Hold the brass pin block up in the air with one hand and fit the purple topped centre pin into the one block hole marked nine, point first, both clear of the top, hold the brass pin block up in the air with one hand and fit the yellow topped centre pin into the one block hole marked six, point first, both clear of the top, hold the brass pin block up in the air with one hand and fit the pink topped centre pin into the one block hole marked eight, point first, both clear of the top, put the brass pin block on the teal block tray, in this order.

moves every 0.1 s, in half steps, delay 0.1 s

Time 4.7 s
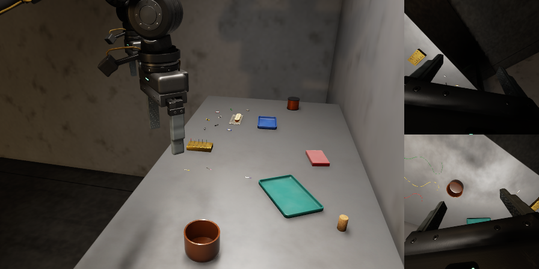C525 R479559378500600500456500590110e445477328 L443566510500600500456500590110e382484520

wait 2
R502498496
R507494489502498498500
R512490479504496496500
R517488472507496495500
R520486462509494493500e478496460
R525482454509492491500e473494453
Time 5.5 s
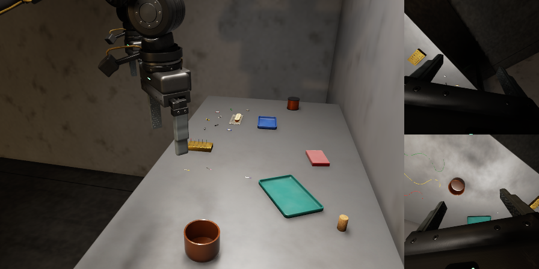C525 R482558374502600503453498589110e442477322 L443566510500600500456500590110e382484520

R525480448511490489500e469498445
R528480441511490487500e466504436
R529482433514488485500e461510430
R529484429516486483500e457516425
R528488424518482482500e454526421
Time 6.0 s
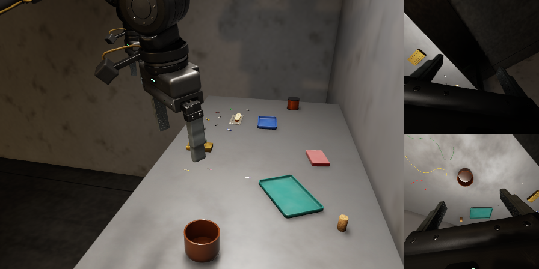C525 R488553360511598514445495584110e433478306 L443566510500600500456500590110e382484520

R526494424518480480500e454536419
R524504424518480478500e454546421
R523512428519478476500e454558423
R523522436519476474500e455568427
R521530448519472472500e461582432
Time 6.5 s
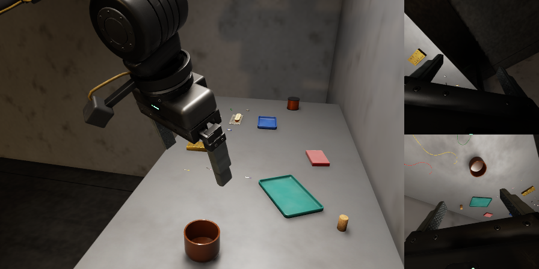C525 R495554342524591532430493572110e422490287 L443566510500600500456500590110e382484520

R522540460519470468500e464594438
R524552478518466466500e475608449
R526558499518464462500e484620462
R530564521516462459500e494626475
R532568545514460457500e505628494
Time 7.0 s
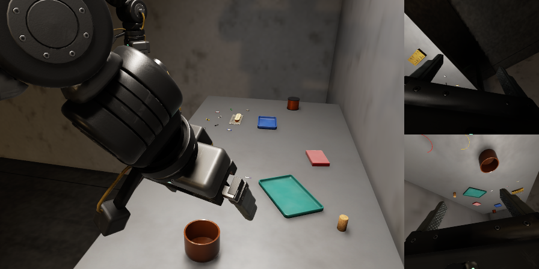C525 R501566337537574557412508547110e416516276 L443566510500600500456500590110e382484520

R531574569512458457500e517628512
R527580591508456459500e533626529
R524580623506450456500e549620549
R517576648505448454500e560606564
R511560670503446452500e563588577
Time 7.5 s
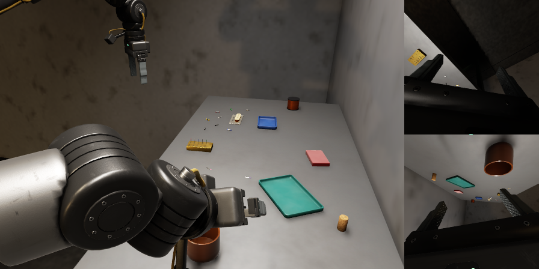C525 R507585361533556576408538512110e425545284 L443566510500600500456500590110e382484520

R505542689501444448500e573572592
R498524703498442443500e578552604
R488508714496440437500e581538617
R480490717495438433500e580516625
R471478712495438431500e577496628
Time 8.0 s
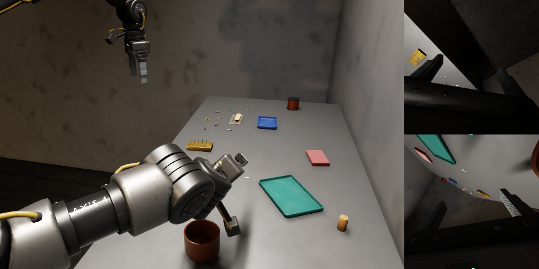C525 R506591404518546587435572476110e444557310 L443566510500600500456500590110e382484520

R461466703493440429500e571478630
R454458692492440425500e563462631
R450452680492442423500e555446628
R446460657488442424500e546436625
R445482625483446432500e535428612
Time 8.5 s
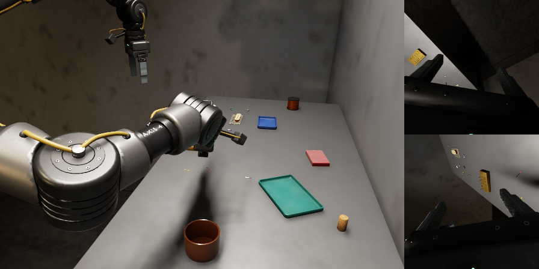C525 R495582455499547588514588454110e459547342 L443566510500600500456500590110e382484520

R451506590476448437500e524426599
R460520558472454443500e516426584
R472520539471458447500e508426575
R485514527471460451500e503422573
R494510518473462453500e502424564
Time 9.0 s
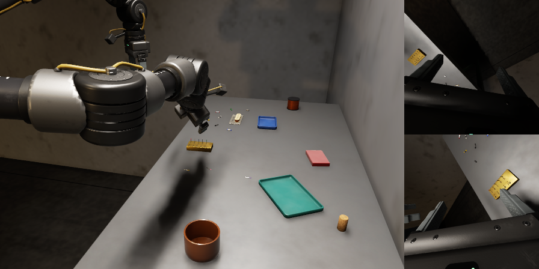C525 R486584470493565576565561454110e463530363 L443566510500600500456500590110e382484520

R505506509472466455500e496432558
R512502501474468457500e491432553
R519494496476472461500e489438547
R519492494479476466500e488444539
R519490492481480470500
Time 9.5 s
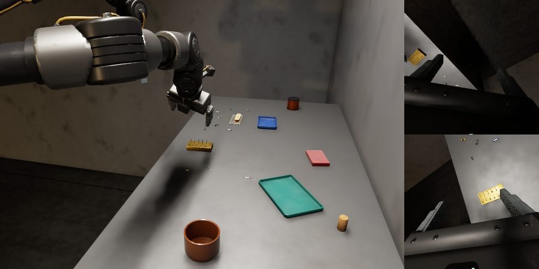C525 R489585471501580559591524467110e461514375 L443566510500600500456500590110e382484520

R521490492483482474500
R519488492486486478500
R515490493490490483500
R511492493491494489500
R508494497495496493500
